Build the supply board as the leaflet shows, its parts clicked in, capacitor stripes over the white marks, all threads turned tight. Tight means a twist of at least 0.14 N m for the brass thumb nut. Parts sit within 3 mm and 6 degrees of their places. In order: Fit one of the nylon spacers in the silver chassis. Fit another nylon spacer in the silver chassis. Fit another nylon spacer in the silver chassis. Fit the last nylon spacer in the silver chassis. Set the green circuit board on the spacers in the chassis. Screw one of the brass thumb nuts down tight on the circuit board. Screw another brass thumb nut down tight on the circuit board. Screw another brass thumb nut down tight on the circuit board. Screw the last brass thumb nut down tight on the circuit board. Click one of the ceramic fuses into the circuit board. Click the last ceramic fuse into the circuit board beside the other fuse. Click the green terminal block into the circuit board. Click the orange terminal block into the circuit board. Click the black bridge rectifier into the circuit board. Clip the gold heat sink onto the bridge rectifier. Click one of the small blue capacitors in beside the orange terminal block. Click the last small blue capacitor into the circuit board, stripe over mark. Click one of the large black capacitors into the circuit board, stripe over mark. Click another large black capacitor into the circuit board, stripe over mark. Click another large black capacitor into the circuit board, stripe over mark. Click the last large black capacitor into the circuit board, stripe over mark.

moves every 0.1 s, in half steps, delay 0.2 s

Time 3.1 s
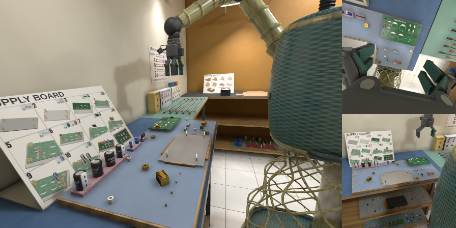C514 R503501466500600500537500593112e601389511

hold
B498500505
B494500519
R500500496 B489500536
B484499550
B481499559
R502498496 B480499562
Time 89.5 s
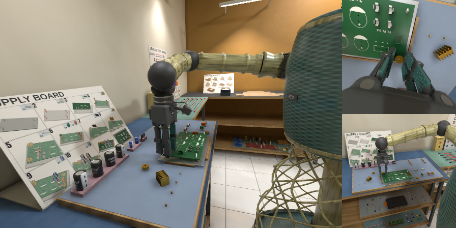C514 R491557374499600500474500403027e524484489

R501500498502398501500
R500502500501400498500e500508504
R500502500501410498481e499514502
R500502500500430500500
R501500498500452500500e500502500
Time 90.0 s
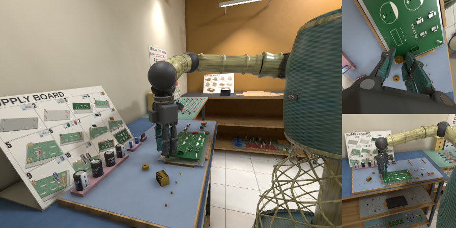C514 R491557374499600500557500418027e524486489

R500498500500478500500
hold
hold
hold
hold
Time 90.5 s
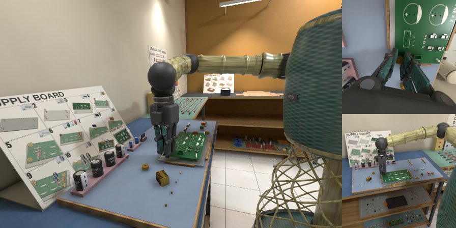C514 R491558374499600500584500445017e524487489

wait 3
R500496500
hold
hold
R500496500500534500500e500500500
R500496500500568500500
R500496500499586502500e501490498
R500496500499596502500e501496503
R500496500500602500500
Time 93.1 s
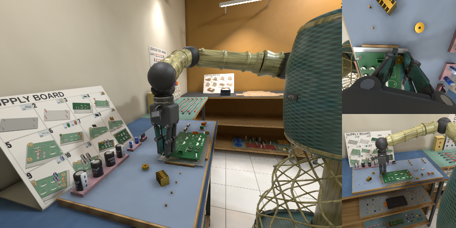C514 R491558374500600500428500570017e525476488

R503496499500600500500e503480495
R503496499500600500500e504480497
R503496499500598500500e503482495
R503496499500576500500
R503496499500552500500e503488499
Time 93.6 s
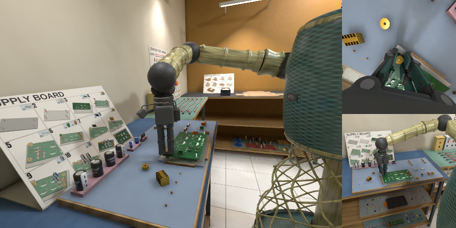C514 R491558374500600500515500599017e525471486

R503496499500542500500
R503496499500540500500e501494498
R503496499500540500500
R503496499500540500500
R503496499500530500500e502494501
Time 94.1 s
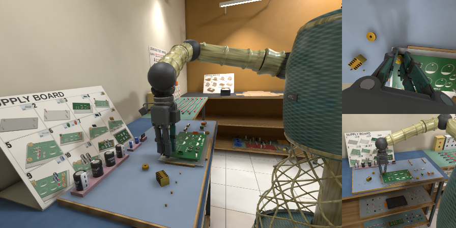C514 R491558374500600500552500585017e525469485

R503496499500520500500
R503496499500516500500
R500498500500498500500
hold
hold
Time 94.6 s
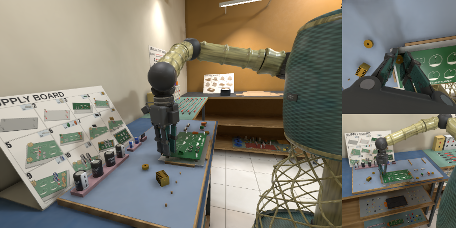C514 R491558374500600500567500574017e526468485

hold
hold
R500498500500498500510
R500496500500498500508
hold
hold
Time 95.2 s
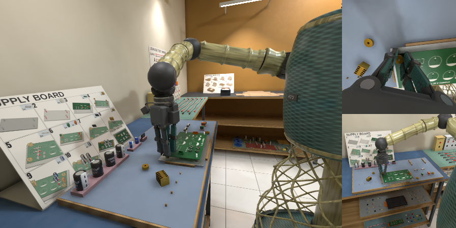C514 R491558374500600500566500575023e526468485

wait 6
R503502499
hold
R500500500
hold
R500496500
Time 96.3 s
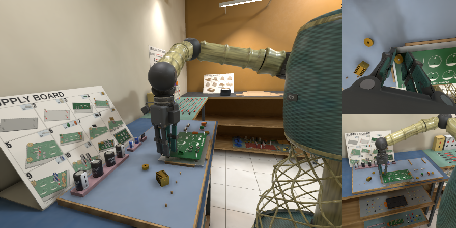C514 R492558374500600500566500575025e526467485

R498486499500492500500e501500503
R497474496500478500508e501498503
R489474490500450500500e498502495
R481480484500422500500e494512488
R476490480500408500500e492524485
R476494480500406500500e492522480
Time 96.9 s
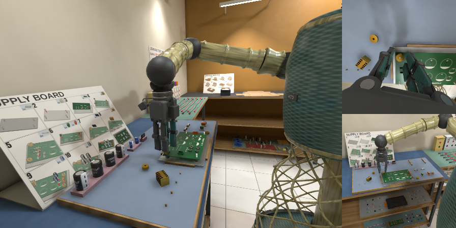C514 R490553373500600500542500591033e525468484

R479496479500406500500e493518481
R479498479499406502500e492524480
R478502481501406503500e492526483
R477502483502404501500e493524481
R478504481500404500500e493524481
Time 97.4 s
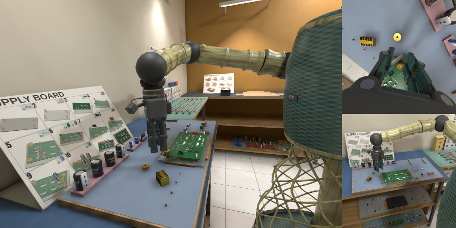C514 R483551367500600499455500589033e523475479

R478506481500404500500e494520480
R479510483500408500500e494522480
R482514482500414500500e494526480
R484516483499422502500e495522482
R489516490499440502500e497514488
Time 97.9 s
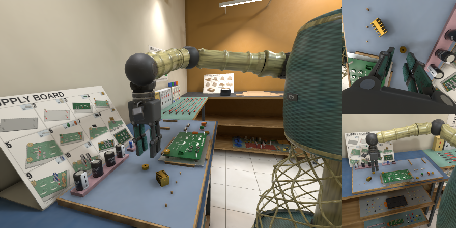C514 R478553363500600500404500528033e522480474

R495516497500460500500e498512495
R498512499500480500500e499508497
R498506499e500502500
R501502498e500502500
hold
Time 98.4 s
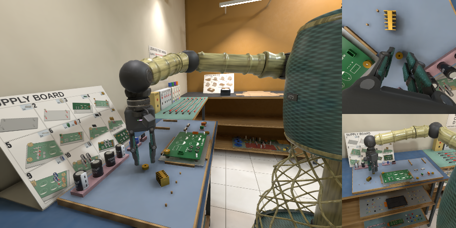C514 R475558361500600499402500479033e521485471

hold
R500500500
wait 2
R500510500
R501520498
R501524498
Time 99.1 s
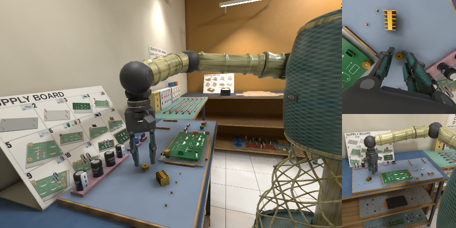C514 R475558360500600499402500479033e521485471

R500522500
R502514501
R502506501e499510502
R500502500
hold
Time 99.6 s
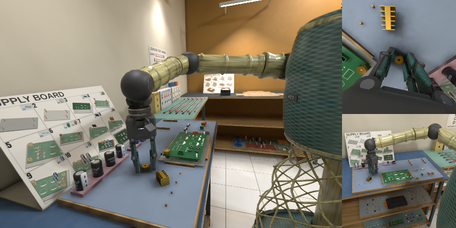C514 R475563360500600499402500479033e521487471

hold
R501500498500500500479
hold
hold
hold
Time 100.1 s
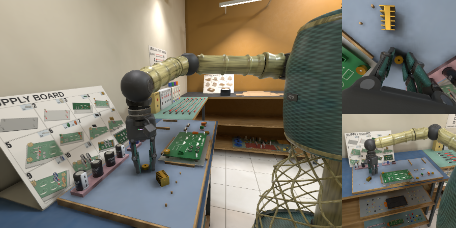C514 R475563360500600499402500479018e520488471

hold
hold
R502482501502490501500
R506466501502474501500
R521454501500446500500e504480515
R535450506500420500500e504484524
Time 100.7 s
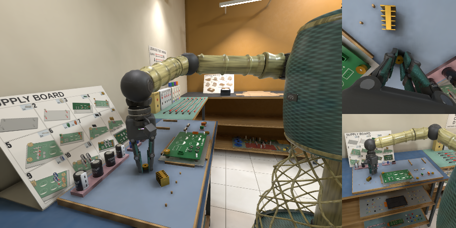C514 R475561360500600500404500474018e521485471

R547456509500406500500e504488529
R556466509501402498500e505486527
R561476507501398498500e504492524
R560482509501396498500e503502526
R560488509501396498500e503502521
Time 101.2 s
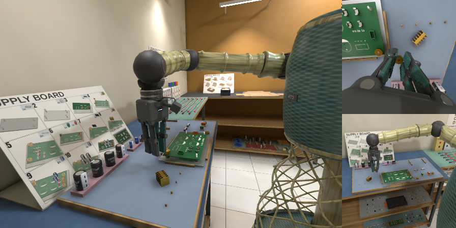C514 R487550362499600500453499412018e522482478

R562494509501396498500e503504521
R564500510501398498500e502508519
R564504510501400498500e502510519
R560510509501408498500e501512512
R555514506501418498500e500514509
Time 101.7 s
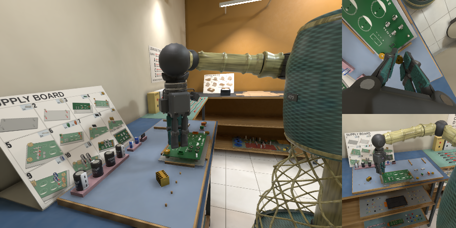C514 R503548364499600500540500408018e523482483

R539520505501438498500e500514509
R525522503500456500500e499516502
R513518502500476500500
R504510500
hold
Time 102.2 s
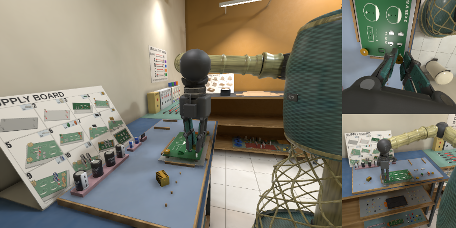C514 R515553366499600500590501457018e523486486

hold
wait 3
R500502500
R498506499
R499508497
R501510498
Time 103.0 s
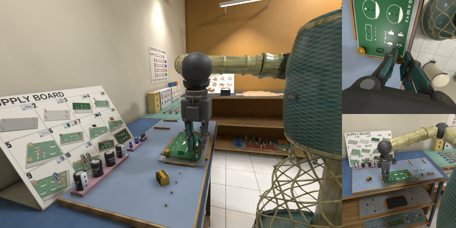C514 R515554366499600500591500458018e523487486

R500510500
R500510500
R501514498
R501512498
R501508498e499514502
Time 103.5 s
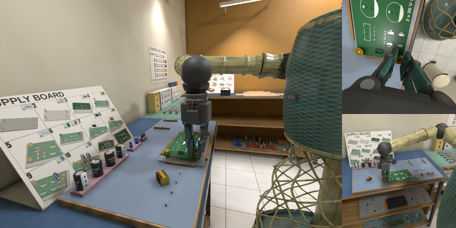C514 R515557366500600500591500457018e523488486

R501500498e500500500
hold
hold
hold
hold
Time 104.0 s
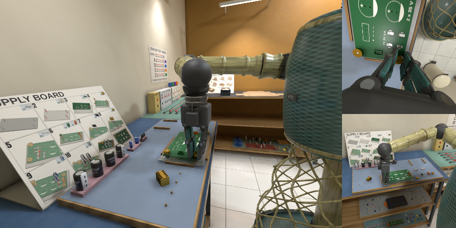C514 R515557366499600500591500458017e523488486

hold
R501498498500534500500
R501498498500568500500e500496500
R501498498500586500500
R501498498498596499500e501494503
R501498498497600501500e501498503
R501498498499602502500e501492503
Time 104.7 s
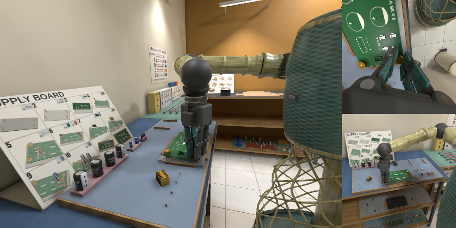C514 R515557366500600500558500418017e523486485

R501498498500602500500e501492503
R501498498500602500500e501492503
R501498498500600500500e501492503
R501498498500600500500e501490503
R501498498499600502500e501492503
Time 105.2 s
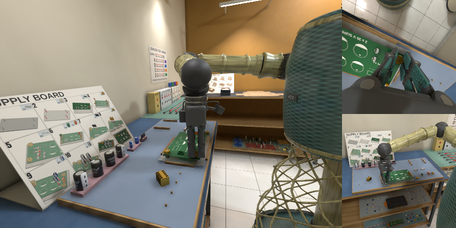C514 R515557366500600500465500406017e523484485

R501498498499600502500
R502498501500600500500e501490498
R503498499500602500500
R503498499497602501500e502490501
R503498499497602501500e502492501
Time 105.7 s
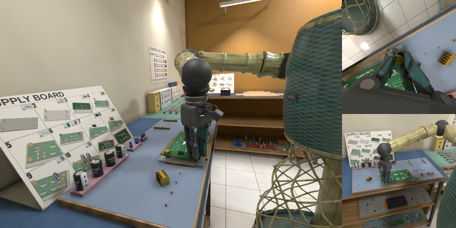C514 R515557366500600501403500475017e523481484

R503498499498600499500e502492501
R503498499500600500500e501490498
R503498499500602500500
R503498499498602499500e502488501
R503498499498600499500e502492501
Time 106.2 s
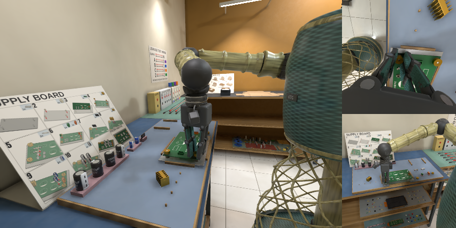C514 R515557366499600500425499566017e524477484

R503498499498600499500e503486499
R504498497498600499500e503486499
R504498497500602500500e502486496
R504498497500600500500e502486496
R504498497499600502500e503484499
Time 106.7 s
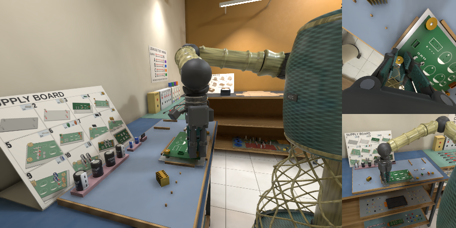C514 R515558366500600500511500599017e524474483

R504498497499600502500
R504498497498594499500e503480493
R504498497498582499510e503488499
R504498497498536499500
R503500499500476500500e498510504
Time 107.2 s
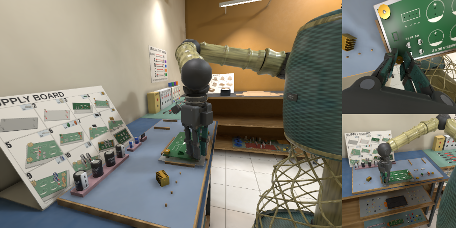C514 R515557366500600500586500551018e525468482

R500500500500432500500
R499500502500410500500e497520507
R499500502500400500500e496526509
R500502500500400500500e497522507
R500500500500400500500e498514504
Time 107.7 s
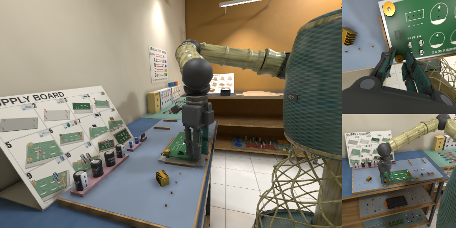C514 R516557366499600500564500577027e525471482

R500498500500400500500e498516504
R500500500500400500500e497518501
R500500500500400500500e497518501
R500500500500400500500e498514504
R499500502500400500500e499510502
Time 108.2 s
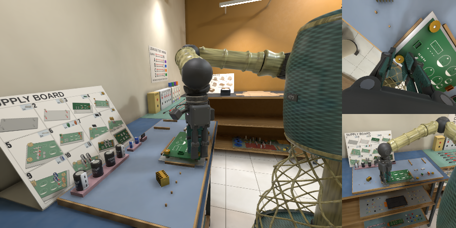C514 R516557366500600500464500593027e524477484

R497500501502400501500e498512499
R498500499502400501500e497516501
R501500498500398500500e498514504
R500500500500398500500e499510502
R500500500500400500500e499510502
